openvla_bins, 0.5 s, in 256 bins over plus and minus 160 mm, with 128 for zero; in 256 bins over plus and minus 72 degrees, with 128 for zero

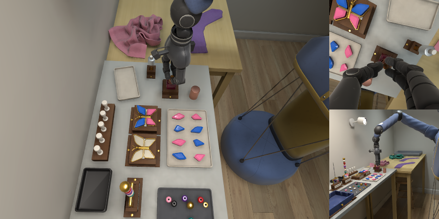R 30 -119 698, -8 44 89, -33 -86 39, 3, tips 0 -13 177, 15 11 179, -15 13 178. Camera 637, 6 -49 -87

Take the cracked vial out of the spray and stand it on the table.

131 109 96 128 128 128 0 128 130 127 128 128 127 128 127 128
